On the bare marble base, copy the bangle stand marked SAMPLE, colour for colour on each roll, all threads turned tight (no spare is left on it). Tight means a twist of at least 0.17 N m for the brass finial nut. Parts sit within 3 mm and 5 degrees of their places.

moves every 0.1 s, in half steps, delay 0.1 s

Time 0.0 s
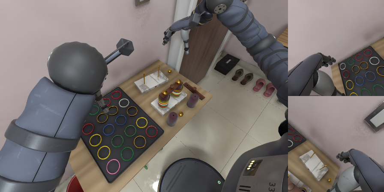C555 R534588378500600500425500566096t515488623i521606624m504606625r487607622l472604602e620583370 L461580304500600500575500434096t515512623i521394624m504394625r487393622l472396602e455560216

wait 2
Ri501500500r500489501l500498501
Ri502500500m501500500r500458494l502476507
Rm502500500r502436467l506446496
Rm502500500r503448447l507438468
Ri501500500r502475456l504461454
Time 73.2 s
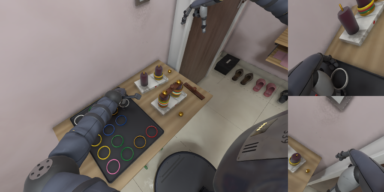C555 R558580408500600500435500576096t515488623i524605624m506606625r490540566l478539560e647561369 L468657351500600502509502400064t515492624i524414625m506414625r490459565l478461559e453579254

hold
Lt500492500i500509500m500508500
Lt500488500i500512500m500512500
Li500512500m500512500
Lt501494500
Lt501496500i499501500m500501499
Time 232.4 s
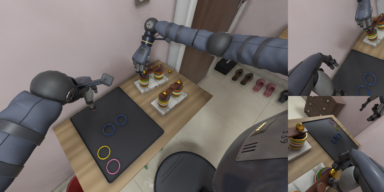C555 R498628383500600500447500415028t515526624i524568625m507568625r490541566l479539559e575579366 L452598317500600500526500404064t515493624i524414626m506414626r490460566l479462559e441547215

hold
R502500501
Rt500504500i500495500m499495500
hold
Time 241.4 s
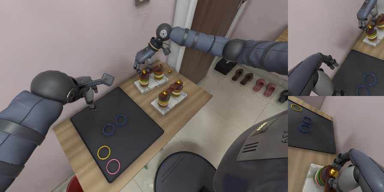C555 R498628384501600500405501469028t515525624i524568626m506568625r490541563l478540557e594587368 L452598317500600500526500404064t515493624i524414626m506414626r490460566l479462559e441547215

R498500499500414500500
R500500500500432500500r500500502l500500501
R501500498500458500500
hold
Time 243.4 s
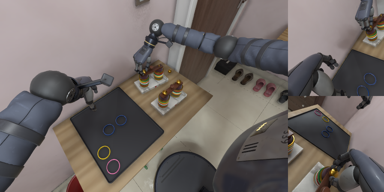C555 R498628383501600501419501441017t515530624i524562626m507562625r491540561l480540555e583583367 L452598317500600500526500404064t515493624i524414626m506414626r490460566l479462559e441547215

R502500501499596502500t501513496i498491497l500500498
R500500500502594501500r500501497l500500498e546534489
R499500502502594501500l500501498
R501498503500596500500
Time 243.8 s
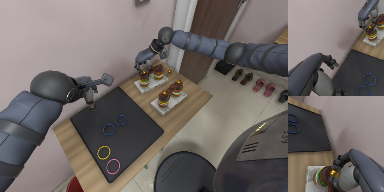C555 R498628383501600500400501500016t515530624i524561626m506562625r490540559l479540553e598591367 L452598317500600500526500404064t515493624i524414626m506414626r490460566l479462559e441547215

R501500503500598500500
R499500502500600500500r499501499l500501499
R501498503500600500500
R501498503502590501500
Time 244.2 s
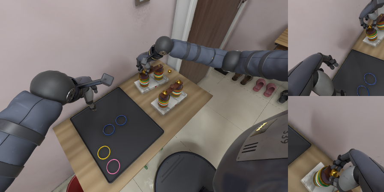C555 R498628383500600500426500567016t515530624i524561626m506562625r490541557l479541551e595597362 L452598317500600500526500404064t515493624i524414626m506414626r490460566l479462559e441547215

R499498502503572499500
R502498501501546498500
R502498501500520500500
hold
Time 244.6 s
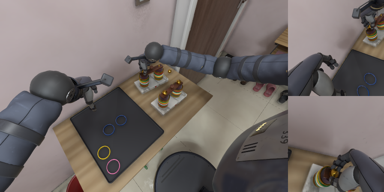C555 R498628383500600500471500596016t515530624i524561626m506561625r490542556l478542551e584600356 L452598317500600500526500404064t515493624i524414626m506414626r490460566l479462559e441547215

hold
Rt501513497r500501499
Rt500506499i499496499m500498499r500501500
R502498501500494500500t500499500i500501500m500501500r500499500
R502498501500474500500t500498500i500502500m500502500r500499500
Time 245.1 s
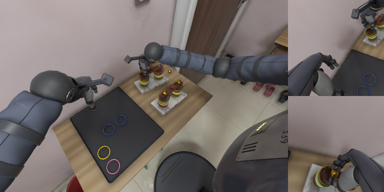C555 R498628383500600500474500596017t515529624i524561626m506561625r490543556l478542551e583600356 L452598317500600500526500404064t515493624i524414626m506414626r490460566l479462559e441547215

R502498501501450498500t500498500i500503500m500503500
R502498501500426500500t500497500i500504500m500504500
R501498498498408499500
R501498498498400499500
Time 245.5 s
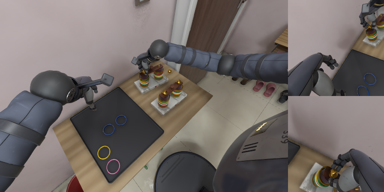C555 R498628384500600501442500582023t515526624i524564626m506564625r490542556l478542551e591599360 L452598317500600500526500404064t515493624i524414626m506414626r490460566l479462559e441547215

R500498500499400502500t500501500i500503500m500502500r500499502l500498502
R500498500499402502500t500501500r500499506l500498505
R500500500499404502500m501502500r500499505l500499504
R498498499497404501500l501500503
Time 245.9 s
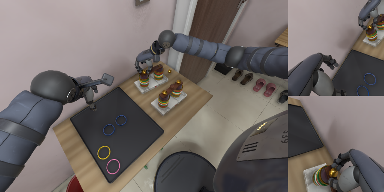C555 R498628384501600501402501521027t515526624i524568626m506567625r490541558l478540553e598593366 L452598317500600500526500404064t515493624i524414626m506414626r490460566l479462559e441548215

R498500499497404501500t500499500r500500502
R498500499499404502500r500500502l500500502
R498500499499404502500r500500502
R498500499499414502500r500500502l500500502
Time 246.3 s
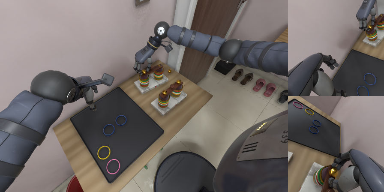C555 R498628384501600501409501460028t515526624i524569626m506568625r490540562l479540556e589587368 L452598317500600500526500404064t515493624i524414626m506414626r490460566l479462559e441548215

R499500497500432500500r500500502
R501500498500458500500r500500502l500500502
Rr500500502l500500501
hold
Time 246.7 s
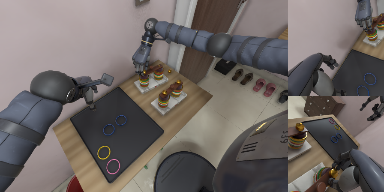C555 R498628383500600500445500416029t515525624i524569626m507568625r490540565l478540558e574579365 L452598317500600500526500404064t515493624i524414626m506414626r490460566l479462559e441547215

Rl501499501
hold
hold
Rt500505500i499494500m500495500
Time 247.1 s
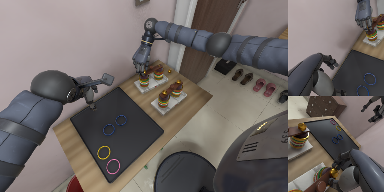C555 R498628383499600500448500415029t515525624i524569626m507568625r490540566l479539559e573579365 L452598317500600500526500404064t515493624i524414626m506414626r490460566l479462559e441547215

hold
Ri500493500m500495500
Rt500504500i500493500m500495500
Rt500501500i500497499m500499500
